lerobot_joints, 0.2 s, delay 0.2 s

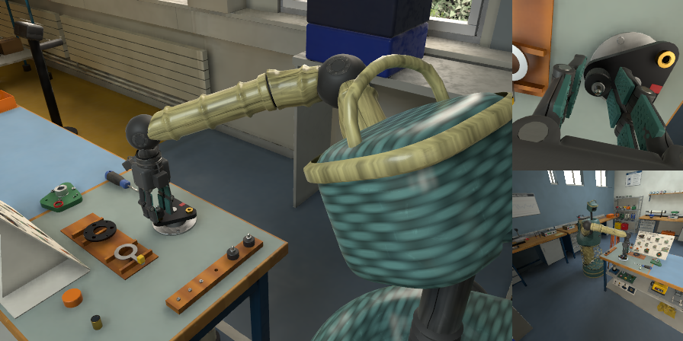R joints 126 41 45 90 -62 -72 41, 823 -311 72, 0 0 -100, -13 -99 0, 38. Torso joints 509. Base. Camera 6 331 805, 51 -68 -53, -81 -58 -3
{"j1.pos": 125.6, "j2.pos": 40.5, "j3.pos": 44.7, "j4.pos": 89.5, "j5.pos": -62.2, "j6.pos": -72.0, "j7.pos": 41.4, "grip.pos": 34, "t1.pos": 509.5, "forward.pos": 0.0, "left.pos": 0.0, "turn_left.pos": 0.0}

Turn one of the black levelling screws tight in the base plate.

{"j1.pos": 122.2, "j2.pos": 42.7, "j3.pos": 50.5, "j4.pos": 89.6, "j5.pos": -66.2, "j6.pos": -75.2, "j7.pos": -5.4, "grip.pos": 34, "t1.pos": 510.3, "forward.pos": 0.0, "left.pos": 0.0, "turn_left.pos": 0.0}
